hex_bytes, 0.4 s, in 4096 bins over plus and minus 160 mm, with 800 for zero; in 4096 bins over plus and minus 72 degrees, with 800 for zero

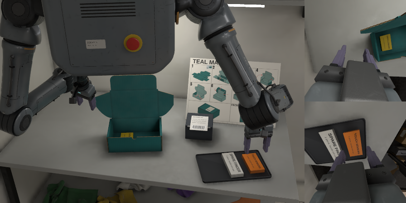R 380 912 1189, -1 100 0, 99 1 11, 66. L -307 803 1393, 0 92 38, 90 17 -41, 55. Base. Camera 994, -2 50 87, 100 3 0

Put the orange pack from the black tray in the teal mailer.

8047E29008008008004C080080080080080080069A800800800
